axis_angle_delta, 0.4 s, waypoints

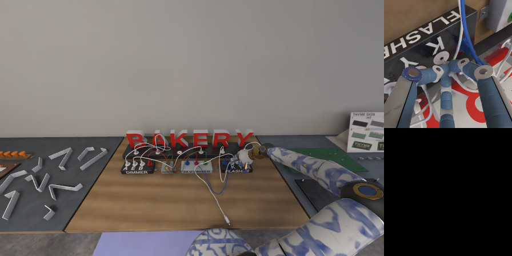R 577 -133 69, 46 38 -81, 60 54 59, 2, tips 0 -5 142, 11 3 145, -11 2 145. Base. Camera 28 149 717, 82 -2 -58, -2 -100 0

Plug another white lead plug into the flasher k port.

position: 0.0 0.0 -0.5; gripper: 1.0; thumb: 0.0 1.1 -0.7; index: -2.4 -1.0 -1.6; middle: 2.4 -1.0 -1.7
base: 0.0 0.0 0.0
